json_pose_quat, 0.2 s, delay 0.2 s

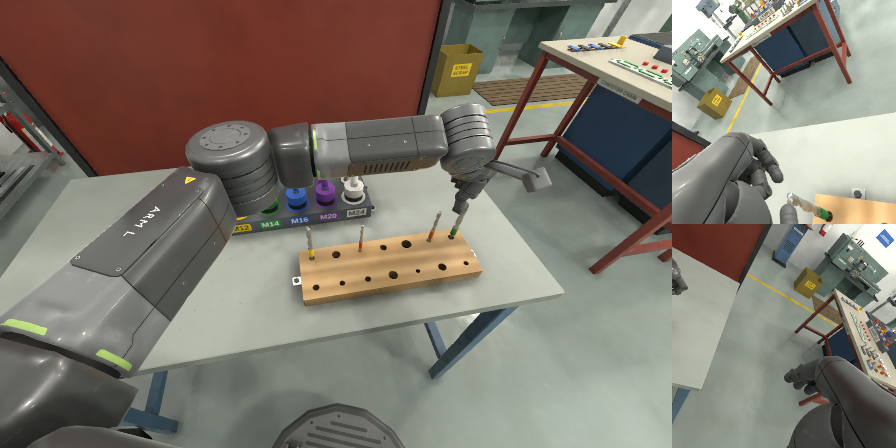R 328 -509 354, 0 0 -100, 100 0 0, 96, tips 15 -12 123, 21 106 124, 4 106 125, -13 107 122, -28 104 102. L 535 -173 133, 4 -3 -100, -82 56 -5, 13, tips 18 -27 106, 17 -67 108, 6 -43 74, -10 -40 66, -21 -39 59. Base. Head 11 46. Camera 90 11 530, 65 13 -75, 18 -98 -1
{"right": {"position": [0.328, -0.509, 0.354], "rotation": [0.000, 0.707, 0.707, 0.001], "gripper": 0.096, "thumb": [0.015, -0.012, 0.123], "index": [0.021, 0.106, 0.124], "middle": [0.004, 0.106, 0.125], "ring": [-0.013, 0.107, 0.122], "little": [-0.028, 0.104, 0.102]}, "left": {"position": [0.535, -0.173, 0.133], "rotation": [0.009, -0.466, 0.884, -0.021], "gripper": 0.013, "thumb": [0.018, -0.027, 0.106], "index": [0.017, -0.067, 0.108], "middle": [0.006, -0.043, 0.074], "ring": [-0.010, -0.040, 0.066], "little": [-0.021, -0.039, 0.059]}, "base": [0.000, 0.000, 0.000], "head": [0.183, 0.806]}

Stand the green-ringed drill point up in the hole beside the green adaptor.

{"right": {"rotation": [0.001, 0.707, 0.707, 0.001]}, "left": {"position": [0.534, -0.172, 0.112], "gripper": 0.005, "thumb": [0.018, -0.032, 0.106], "index": [0.018, -0.059, 0.108]}}
